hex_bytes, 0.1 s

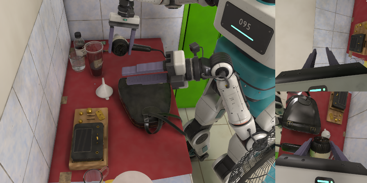R -75 769 1013, -15 94 -29, -98 -19 -9, 79. L -21 537 587, -97 23 9, 25 94 25, 42. Base. Camera 982, 1 72 70, 100 -1 0

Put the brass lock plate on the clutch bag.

76878C8D489875D796711800800800800800800ACA800800800
